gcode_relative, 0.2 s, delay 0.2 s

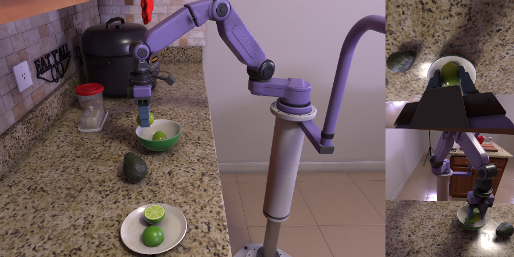R 530 168 106, 0 0 -100, 10 -99 0, 44. Camera 385 1002 512, -1 -88 -47, -100 1 -1

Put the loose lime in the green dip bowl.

G91 G1 X-2.2 Y-0.5 Z-17.4 A0.0 B0.0 C0.0 S41.1
